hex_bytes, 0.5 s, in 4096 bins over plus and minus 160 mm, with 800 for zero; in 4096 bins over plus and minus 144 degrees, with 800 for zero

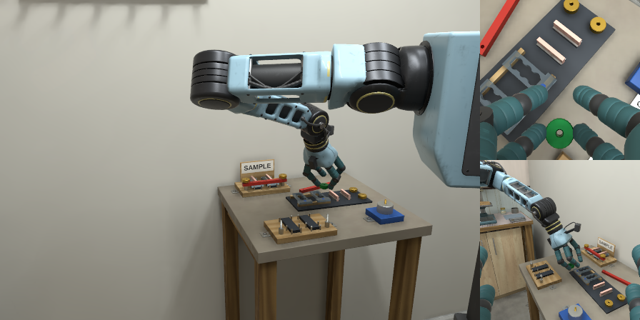R 577 151 884, -97 7 22, 22 0 98, 112, tips 19 -66 131, 19 66 131, -19 66 131, -19 -66 131. L 232 368 1012, 31 85 43, 81 0 -59, 19, tips 19 18 131, 19 -18 131, -19 -19 132, -19 19 132. Base. Camera 468, -1 29 96, 100 2 0

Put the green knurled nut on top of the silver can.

7FF8027FC800800800000800800800800800800800800800800800800A17CD496577E7FF8CFD2B80080080080080080080080E7F3800800800800800800
